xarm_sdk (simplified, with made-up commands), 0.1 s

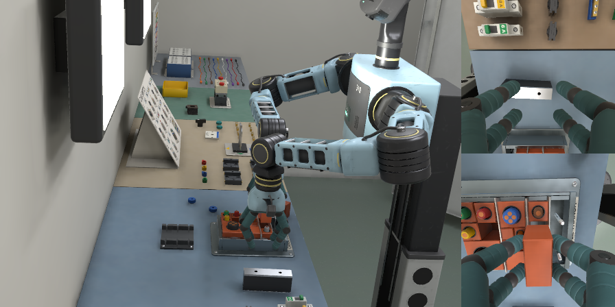R 335 -4 994, -1 1 -100, -100 1 1, 22, tips 19 -19 130, 19 19 130, -19 20 130, -19 -19 130. L 380 296 1050, 0 0 -100, 100 -1 0, 38, tips 19 27 131, 19 -27 132, -19 -27 131, -19 26 131. Base. Camera 567 1490 1722, -8 -93 -36, -100 6 6
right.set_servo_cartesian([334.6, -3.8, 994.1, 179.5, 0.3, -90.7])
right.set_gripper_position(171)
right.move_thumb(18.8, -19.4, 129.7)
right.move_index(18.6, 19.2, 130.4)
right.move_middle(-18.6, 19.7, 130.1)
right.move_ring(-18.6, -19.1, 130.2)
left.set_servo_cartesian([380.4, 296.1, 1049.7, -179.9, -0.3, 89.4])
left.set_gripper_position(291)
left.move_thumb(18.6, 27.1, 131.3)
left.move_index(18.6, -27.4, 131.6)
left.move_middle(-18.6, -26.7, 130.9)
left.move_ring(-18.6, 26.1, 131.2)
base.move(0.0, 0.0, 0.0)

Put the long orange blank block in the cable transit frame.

right.set_servo_cartesian([333.7, -3.7, 987.7, 179.5, 0.3, -90.6])
right.set_gripper_position(57)
right.move_thumb(18.7, 2.7, 119.4)
right.move_index(18.6, -14.9, 111.0)
right.move_middle(-18.6, -13.4, 111.8)
right.move_ring(-18.6, 14.2, 111.7)
left.set_servo_cartesian([380.3, 296.1, 1049.7, -179.9, -0.3, 89.4])
left.set_gripper_position(288)
left.move_thumb(18.6, 27.0, 131.3)
left.move_index(18.6, -27.0, 131.6)
left.move_middle(-18.6, -26.6, 131.0)
left.move_ring(-18.6, 25.7, 130.7)
base.move(0.1, 0.0, 0.0)
